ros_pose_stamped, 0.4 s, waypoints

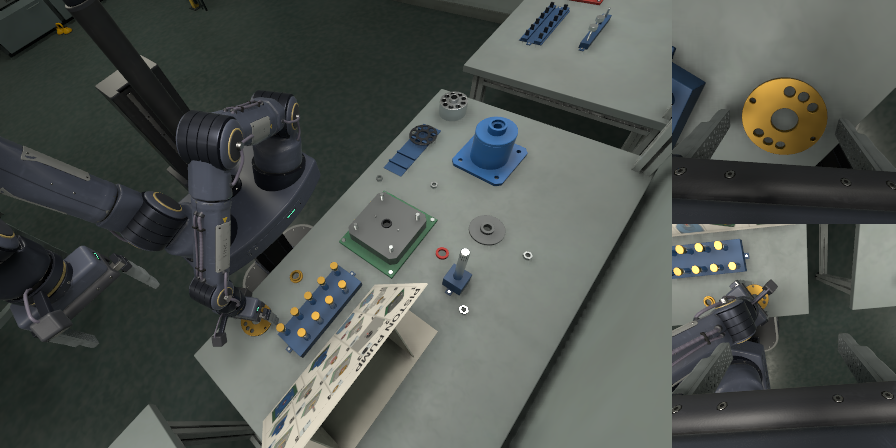R 301 -319 1202, 0 0 -100, 0 -100 0, 110. L 285 -220 820, 0 0 -100, -87 -50 0, 110. Base. Camera 733 -143 1649, -46 28 -84, 74 65 -19
right_pose: {position: {x: 0.3008, y: -0.3194, z: 1.2019}, orientation: {x: -1.000, y: 0.001, z: 0.001, w: 0.001}}
right_gripper: {position: 0.1100}
left_pose: {position: {x: 0.2846, y: -0.2198, z: 0.8197}, orientation: {x: -0.866, y: 0.500, z: 0.002, w: 0.002}}
left_gripper: {position: 0.1099}
base: {forward: 0.0000, left: 0.0000, turn_left: 0.000}

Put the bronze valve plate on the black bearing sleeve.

right_pose: {position: {x: 0.3008, y: -0.3194, z: 1.2018}, orientation: {x: -1.000, y: 0.001, z: 0.001, w: 0.000}}
left_pose: {position: {x: 0.2843, y: -0.2193, z: 0.8131}, orientation: {x: -0.866, y: 0.500, z: 0.001, w: 0.001}}
left_gripper: {position: 0.0780}
base: {forward: 0.0000, left: -0.0001, turn_left: 0.000}
